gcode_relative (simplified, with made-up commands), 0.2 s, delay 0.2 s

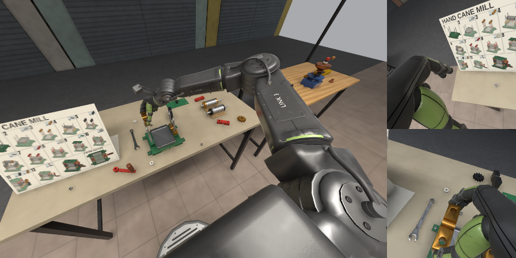R 612 -51 1000, -2 46 -89, 100 1 -2, 77, tips 15 2 124, 24 94 126, 6 94 125, -10 43 56, -22 42 51. L 413 337 1153, 0 0 -100, -83 -56 -1, 96, tips 15 10 123, 24 -103 125, 6 -104 125, -10 -40 66, -21 -40 59. Base. Head -28 47. Camera 94 -36 1417, 60 -32 -73, -47 -88 0

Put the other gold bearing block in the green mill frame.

T1 G91 G1 X-0.9 Y5.7 Z-4.8 A-1.1 B0.1 C-0.5 S62.7
